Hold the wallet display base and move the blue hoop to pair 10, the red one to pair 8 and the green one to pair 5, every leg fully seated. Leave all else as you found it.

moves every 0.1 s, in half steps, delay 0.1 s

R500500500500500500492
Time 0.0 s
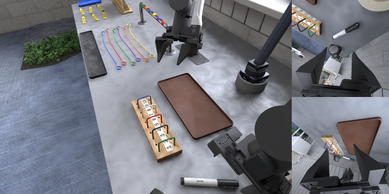C544 R512598389475583451590539519075 L534598290445583497546527416075

R501500496502500502500 L495494509498506500500
R501500490501500504494 L484486524496516499500
R501498480505500509500 L474478539496528499500
R500496472506502513486 L468472552494536497497
R499496464506502515500 L465470557492540497500
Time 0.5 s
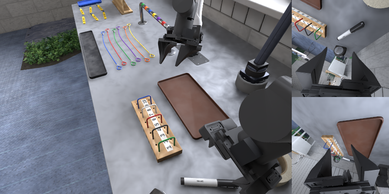C544 R513598387471584453589542520050 L531595295445584502535525410072

R502498460507502517500 L463472559492540499500
R502500458507502519500 L465476557492540499500
R501500456507502519486 L465480557492542499500
R500500458507502519500 L465482559492542499500
R502500458505502519486 L464482561494542501496
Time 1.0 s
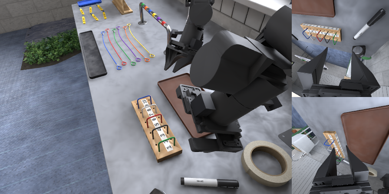C544 R513598378458581460582553522033 L522589309449585515502519402072

R504502458505500519500 L466484564494542501500
R502502458505500519488 L466488562494542501500
R503504456505500521500 L464494561494542501500
R502506458503502521500 L463500559494542501500
R502506458503502521500 L463504559494542501500
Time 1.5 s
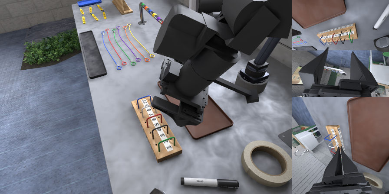C544 R513599368444575464572565525004 L513586324455585528467513406068

R500506458503500521495 L462504561494542501497
R502508458503500521500 L464506561495542503500
R502508460503500521500 L464510561495542503500
R504508460501500520500 L464514561495542503500
R504510460501498522500 L462518561495544503500
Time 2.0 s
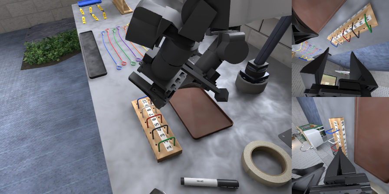C544 R513601358432565467560576526000 L503587339465585538436507424065

R504510460501498520500 L464520561495544503500
R501508464501498518500 L464522561497542504500
R501506468500500516500 L466526564497540504500
R502506472500500514500 L468530562497540504500
R503506478500500512500 L474528553497534504500
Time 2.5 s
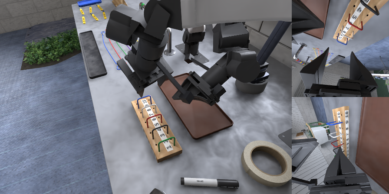C544 R514604350423554467547584527000 L494592354476585546413502451065

R502504484501498508500 L480522539498526502500
R501502490499498506500 L488514523500516502500
L494508511500508500500
R501502496
hold
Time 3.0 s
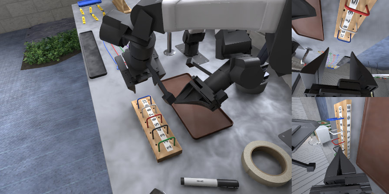C544 R514604347420550466543586527000 L490596360482585549406500465065

hold
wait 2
R494512483 L495518509501504504500
R487522466500500502500 L489532517501508508500
R480532448 L492546515501508508500
R471536441498500502500 L494550511501506506500
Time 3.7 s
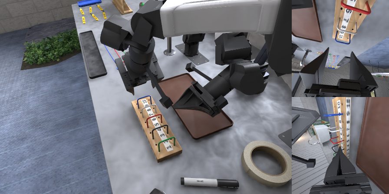C544 R513607343420549466542587527000 L489600362480585549405497468065

R470538445 L497556506
R476538458498502502500 L497550504
R486534476 L498540502500500502500
R492530489500500500500 L500532502
R496522497502498498500 L502522500
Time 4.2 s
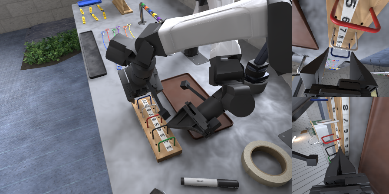C544 R507615333419548466541588525000 L488611363478584550405494469065

R500522502505498497500
R503532507507498493500
R507546509512496490500
R508556511514496486500
R508566515519496485500
R510568516517494484500
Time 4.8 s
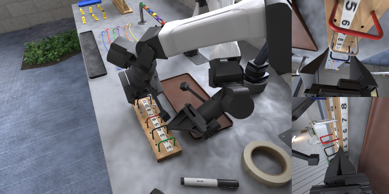C544 R507617333420549465542587526000 L488613363478584550405494469065

hold
R509568518517494484500
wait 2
L502506502500500500478
hold
L502506500
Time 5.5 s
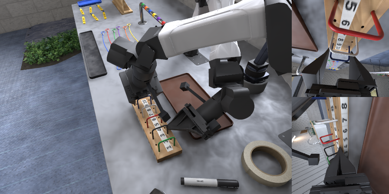C544 R507617333420549465542587526000 L488613363478584550405494469051

hold
hold
L502504500500502500492
L502504500
hold
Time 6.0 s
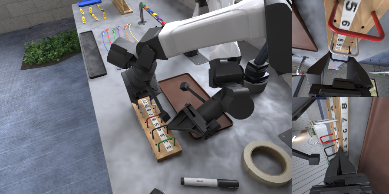C544 R507617333420549465542587526000 L488613363478584550405494469049

hold
L502490500
L502476500
L500462500
L501454506
L496458524
